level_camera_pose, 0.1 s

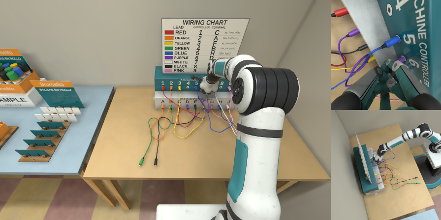R 244 586 734, 3 91 41, 97 -12 20, 13, tips 0 25 104, 5 -4 147, 3 7 147, 4 -10 125, 23 10 79. Base. Head 0 45. Camera 1557, 0 71 71, 100 0 0
R561647434503591541597488520013t500500500i500500500m500500500r500500500l500500500 B500500500 E500500

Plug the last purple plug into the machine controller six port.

R561647434503591541597488520020t500503495i504510500m503491498r508494488l498497513
